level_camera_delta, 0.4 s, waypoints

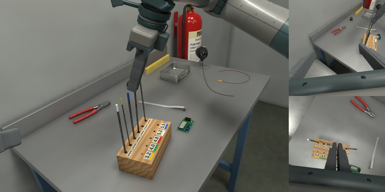R -46 262 504, -32 94 10, 30 0 95, 4. L -269 200 227, 0 51 86, 99 -11 7, 128. Camera 480, -3 51 86, 100 7 0

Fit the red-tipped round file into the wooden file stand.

R500512500500500500496 L500500500500500500500
